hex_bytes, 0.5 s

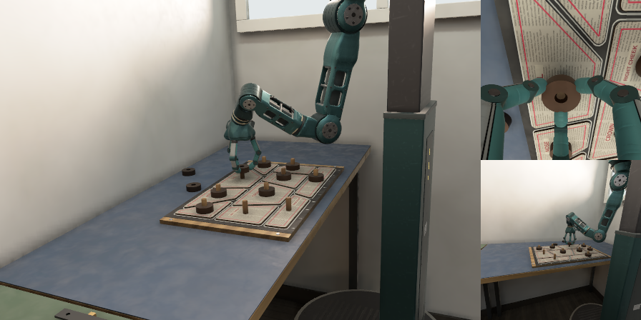R -22 408 1382, 0 100 0, 57 0 -82, 39, tips 0 -28 151, 24 14 152, -24 14 151. Base. Camera 1287, -2 27 96, 100 6 0

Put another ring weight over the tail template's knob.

7F880A8F6800800800D6780080080080080780080680D806800800800
